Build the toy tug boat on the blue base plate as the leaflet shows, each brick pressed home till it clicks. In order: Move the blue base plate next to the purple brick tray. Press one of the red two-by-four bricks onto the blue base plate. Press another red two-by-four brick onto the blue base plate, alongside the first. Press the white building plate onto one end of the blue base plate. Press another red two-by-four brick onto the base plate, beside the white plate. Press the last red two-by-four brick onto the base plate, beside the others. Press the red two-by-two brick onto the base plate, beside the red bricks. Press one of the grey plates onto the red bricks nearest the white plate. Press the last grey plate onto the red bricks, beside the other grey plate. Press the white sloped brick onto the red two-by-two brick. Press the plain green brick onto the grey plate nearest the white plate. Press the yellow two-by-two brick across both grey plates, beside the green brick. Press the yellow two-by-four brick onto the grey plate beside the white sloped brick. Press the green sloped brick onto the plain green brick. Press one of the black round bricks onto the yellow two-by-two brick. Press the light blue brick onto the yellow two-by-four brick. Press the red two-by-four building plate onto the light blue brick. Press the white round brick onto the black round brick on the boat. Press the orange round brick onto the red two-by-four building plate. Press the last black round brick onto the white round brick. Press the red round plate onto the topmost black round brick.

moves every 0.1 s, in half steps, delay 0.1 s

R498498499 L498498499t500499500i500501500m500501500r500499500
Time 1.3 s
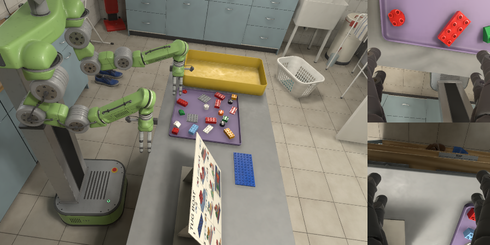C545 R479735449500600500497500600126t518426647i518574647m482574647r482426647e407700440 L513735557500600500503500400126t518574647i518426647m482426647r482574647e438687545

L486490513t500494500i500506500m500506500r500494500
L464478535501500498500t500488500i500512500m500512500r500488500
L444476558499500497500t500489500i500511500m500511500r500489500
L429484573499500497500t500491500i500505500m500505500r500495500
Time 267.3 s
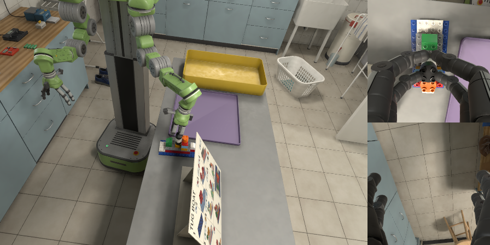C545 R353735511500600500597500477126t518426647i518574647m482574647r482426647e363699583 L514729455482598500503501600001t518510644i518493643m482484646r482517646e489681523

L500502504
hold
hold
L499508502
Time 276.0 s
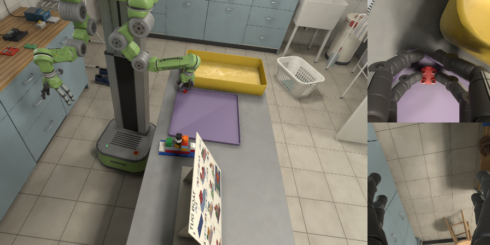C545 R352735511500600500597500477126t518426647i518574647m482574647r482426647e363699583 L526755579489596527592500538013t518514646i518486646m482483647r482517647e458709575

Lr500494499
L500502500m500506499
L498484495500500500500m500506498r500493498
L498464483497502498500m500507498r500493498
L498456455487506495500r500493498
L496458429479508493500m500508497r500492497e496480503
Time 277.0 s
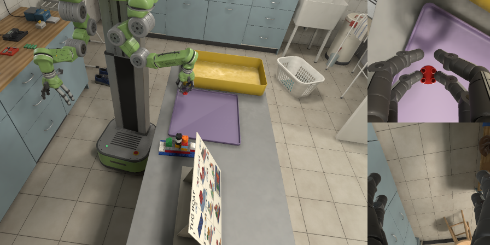C545 R352735511500600500597500477126t518426647i518574647m482574647r482426647e363699583 L525744558497599511595499531013t518514646i518486646m482483648r482516648e457704576

L507480403486508497500m500510496r500490496e533494486
L508480401491508500500e540490479
L508480401496510500500m500511496e548488467
L509480402497510501500r500489496e549490459
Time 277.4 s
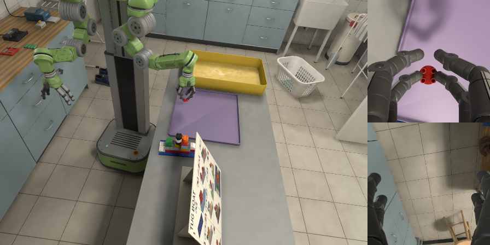C545 R352735511500600500597500477126t518426647i518574647m482574647r482426647e363699583 L526739537500600502597500525013t518514646i518486646m482483647r482517647e464702573

L506478400497508501500m500512495
L499476401498508499500r500488495
L488472404498510499500
L478470405497512501500m500513495
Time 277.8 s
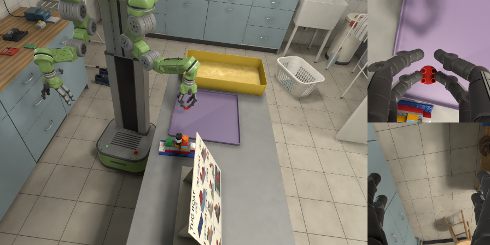C545 R353735511500600500597500477126t518426647i518574647m482574647r482426647e363699583 L527735515500600502598500518013t518514646i518486646m482483647r482517647e474698563

L473470405498512499500r500487495
L473470405503512499500m500514495
L478470405508512502500r500486494
L483470403512510502500m500515494
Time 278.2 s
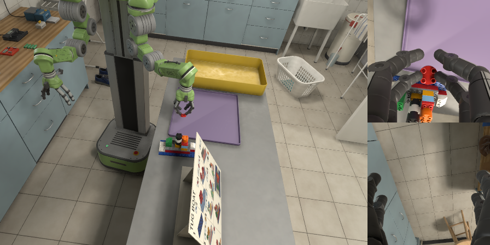C545 R353735511500600500597500477126t518426647i518574647m482574647r482426647e363699583 L522729494500600504600500509013t518514646i518486646m482483647r482517647e479691550

L490472405518510501500r500485494
L493472407521510500500m500516494
L493474411522510498500
L494480416520508497500r500484493
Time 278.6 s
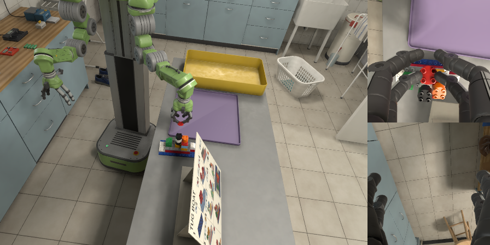C545 R353735511500600500597500477126t518426647i518574647m482574647r482426647e363699583 L519724473499598518600501501013t518514646i518486646m482483647r482517647e485677529

L495490440513506498500m500517493
L494500469505504498500
L498502492501502498500m500518493r500483493
hold
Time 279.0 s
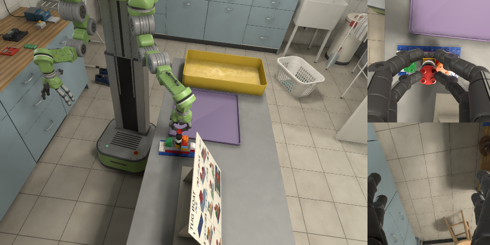C545 R353735511500600500597500477126t518426647i518574647m482574647r482426647e363699583 L518722460500595530600501497013t518514646i518486646m482483647r482517647e488669512

L498498503m500519492
Lr500482492
hold
Lm500520491r500481492
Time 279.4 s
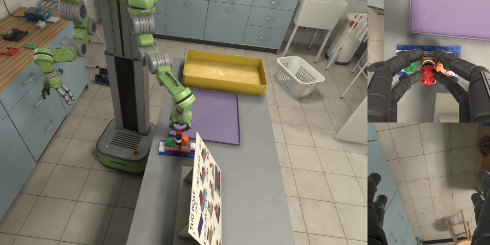C545 R353735511500600500597500477126t518426647i518574647m482574647r482426647e363699583 L518722460501595530600500496013t518514646i518486646m482483647r482517647e488669512

hold
L499496502m500521491
Lr500480492
Lm500522490r500480491
